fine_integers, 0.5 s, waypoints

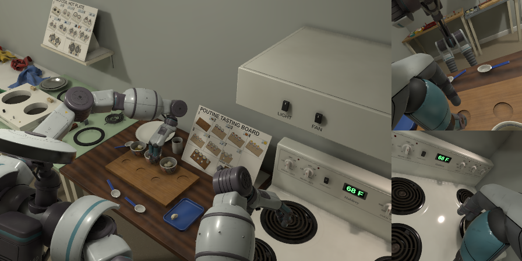R 341 -639 328, -1 0 -100, 63 -78 0, 119, tips 21 -14 152, 30 130 154, 6 130 155. L 700 -38 127, -13 13 -98, 99 1 -13, 6, tips 22 -39 153, 24 -77 155, 9 -54 92. Camera -456 -780 1248, 74 34 -58, 41 -91 -1
34070,-63859,32758,29617,10471,-89,11900,2129,-1360,15190,2993,12959,15360,576,13026,15451,69956,-3809,12743,-20935,-20936,-20,643,2160,-3864,15334,2409,-7699,15458,871,-5395,9227

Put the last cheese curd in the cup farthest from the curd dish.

34084,-63867,32736,29617,10460,-114,11900,2124,-1353,15192,2996,12954,15362,572,13022,15453,58598,-15392,9063,-14414,-26427,-39,661,2175,-3861,15337,2402,-7672,15533,871,-5401,9246
